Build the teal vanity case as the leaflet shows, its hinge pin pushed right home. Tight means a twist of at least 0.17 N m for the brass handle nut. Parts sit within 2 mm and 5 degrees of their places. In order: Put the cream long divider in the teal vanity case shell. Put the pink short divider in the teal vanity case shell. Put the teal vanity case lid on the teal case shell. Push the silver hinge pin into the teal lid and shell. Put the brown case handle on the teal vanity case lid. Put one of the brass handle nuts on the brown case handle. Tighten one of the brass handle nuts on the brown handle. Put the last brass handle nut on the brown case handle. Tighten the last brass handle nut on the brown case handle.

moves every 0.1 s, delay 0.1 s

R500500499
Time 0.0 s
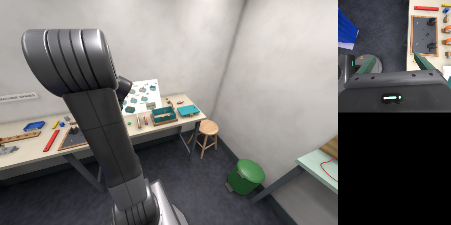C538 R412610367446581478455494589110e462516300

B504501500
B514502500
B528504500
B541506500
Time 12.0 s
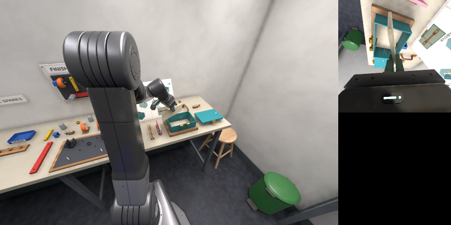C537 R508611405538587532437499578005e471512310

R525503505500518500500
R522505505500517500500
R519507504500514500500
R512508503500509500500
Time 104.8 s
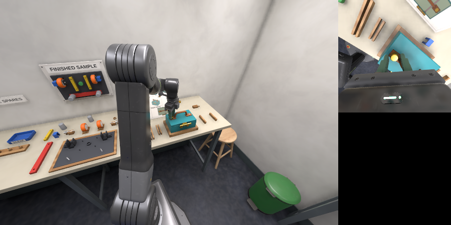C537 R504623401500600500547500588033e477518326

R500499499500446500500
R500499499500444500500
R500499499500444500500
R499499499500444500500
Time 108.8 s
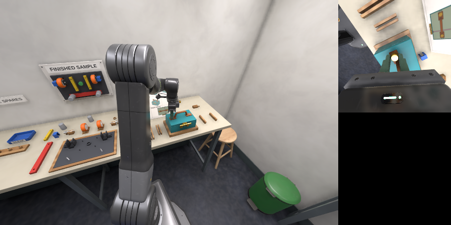C537 R504623401500600500502500600023e477518326

R499499498500532500505
R500499499500507500500
R500500499500480500500
R499501499500460500500
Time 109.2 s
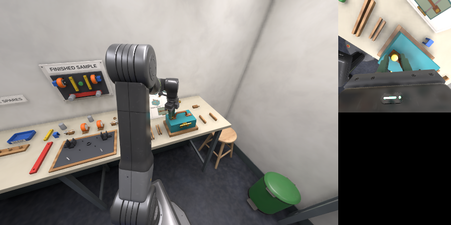C537 R504623401500600500544500590033e477518326

R499501499500451500500
R499501499500450500500
R500501499500450500500
R500501499501449500500
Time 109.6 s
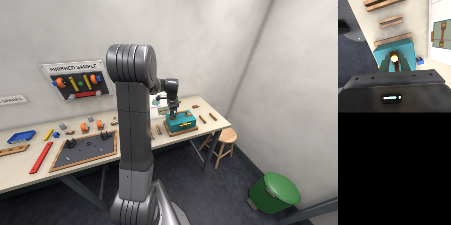C537 R504623401500600500475500597028e477518326

R500501499501449500500
R499500498500453500472
R499500498500471500500
R499500499500494500500
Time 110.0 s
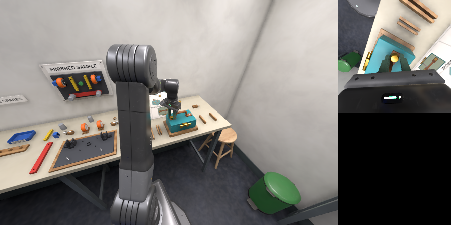C537 R504624401500600500418500558028e477518326

R500499499500522500500
R500499499500544500500
R500499499500554500500
R499499499500552500500
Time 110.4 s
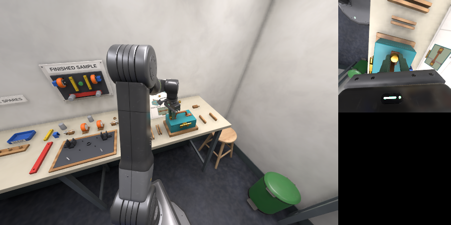C537 R504624401500600500439500579023e477518326

R499499499500533500500
R499499498500512500500
hold
hold
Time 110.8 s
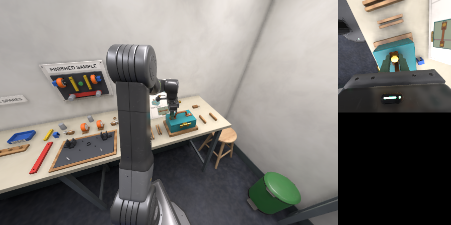C537 R504624401500600500484500599023e477518326

R500499499
R500499499500502500500
R500499499500514500500
R499499499500526500500
R499499499500532500500
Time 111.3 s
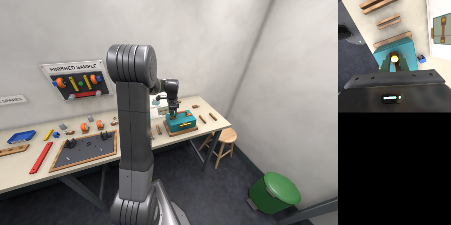C537 R504624401500600500498500600023e477518326

R499499499500531500500
R500499498500520500500
hold
hold
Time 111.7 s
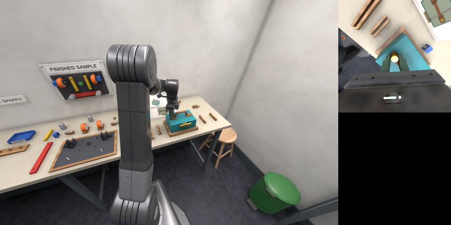C537 R504624401500600500532500595023e477518326

hold
R499499499500500500510
R499499499500496500505
R499499499500477500500
R500499499500456500500
R500499499500446500500
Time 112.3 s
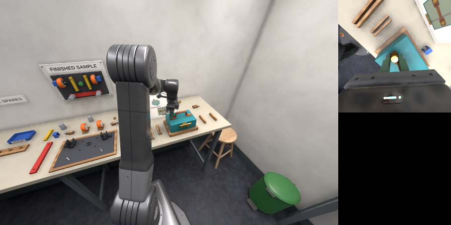C537 R504624401500600500519500598024e477518326

R500499499500444500500
R499499499501444500500
R499499499501448500472
R499499498500467500500
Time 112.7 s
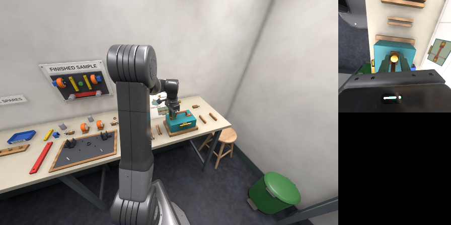C537 R504624401500600500441500581028e477518326

R500499499500491500500
R500499499500512500500
R499499499500526500500
R499499498500532500500
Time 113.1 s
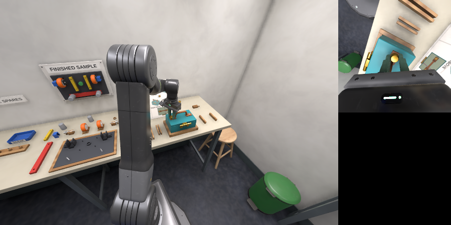C537 R504624401499600500426500567023e477518326

R499499498500533500500
R500499499500533500500
R500499499500533500500
R500499499500533500500
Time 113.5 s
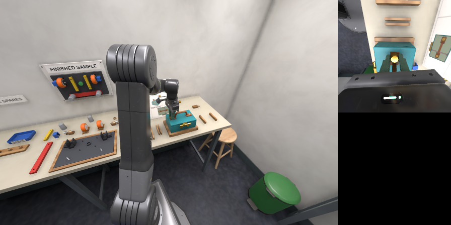C537 R504624401499600500464500593024e477518326

R500499498500533500500
R500499498500533500500
R499499498500531500500
R499499499500520500500
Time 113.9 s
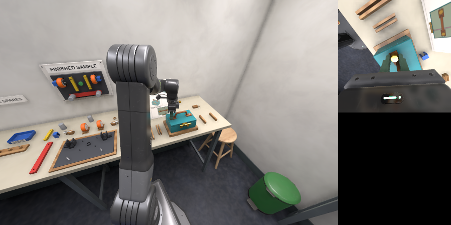C537 R504624401499600500512500599023e477518326

hold
hold
R500499498500501499513
hold
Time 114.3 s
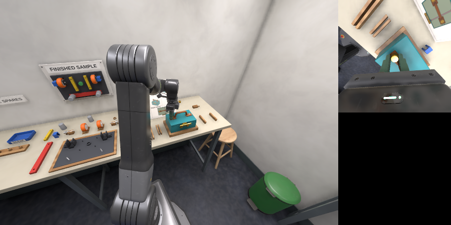C537 R504624401499600500529500596023e477518326

R500499499500500500500
hold
hold
hold
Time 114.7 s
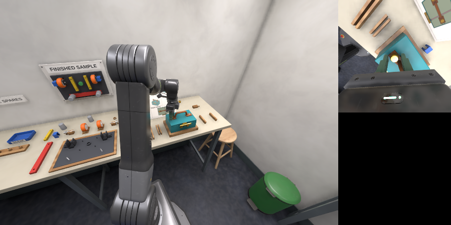C537 R504624401500600500529500596036e477518326

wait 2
R499491499
R500482501501501501500
R503474510503505503500
R507472522505508506500
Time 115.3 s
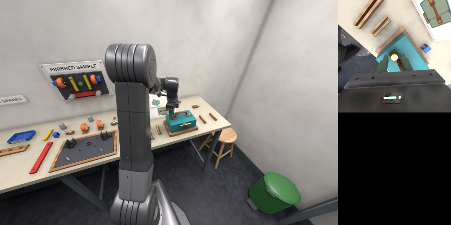C537 R504620402499600501530500595036e477517325

R510478533507510508500
R513486540508512509497
R515494546508513510500
R516499548509512510500
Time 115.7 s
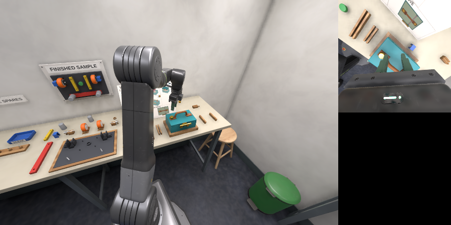C537 R508611415490599510544495590036e481520329

R516504548509512509500
R515506546509513509500
R514510546509513509500
R515512545509512509500
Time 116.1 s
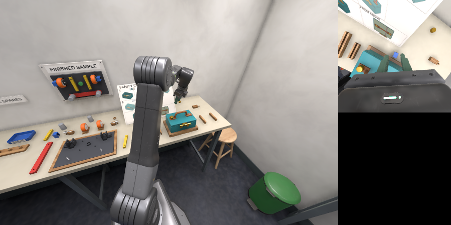C537 R515613436479594525560492579033e488528341

R514515544509512509500
R514517543509512509500
R513519542509512509500
R513520542509512509500
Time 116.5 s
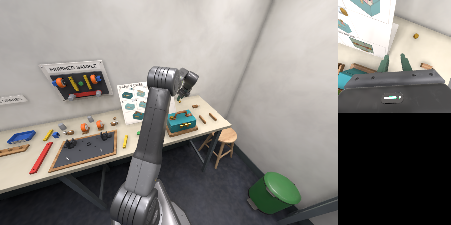C537 R522619455473587541575493566033e495540353

R513523541509513510500
R512525540509513510500
R510524535508512508500
R507522529507510507500
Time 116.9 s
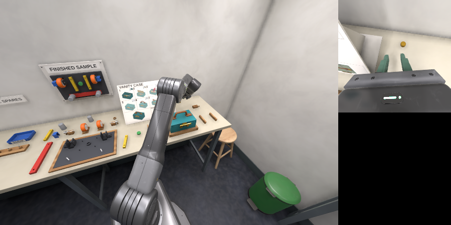C537 R528629473470577556586497551033e501554363

R503517519505506504500
R501512511503503502500
R499506505
R499503501
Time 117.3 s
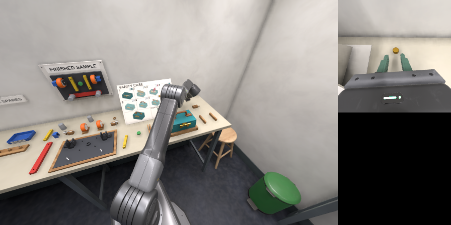C537 R530637483471571564591500542033e503563368

hold
hold
R497506505
R495513512
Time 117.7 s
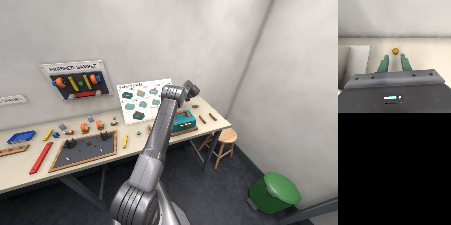C537 R530638484471570565591500541033e504564368

R493518516
R493517516
R494514513
R495509509
